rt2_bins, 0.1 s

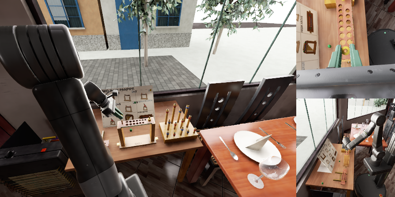R 421 -161 277, -18 -50 -85, -94 34 0, 17. Base. Camera -94 -45 766, 70 -41 -59, -51 -86 0

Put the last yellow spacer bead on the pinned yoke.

0 128 129 127 128 128 128 238 128 128 128
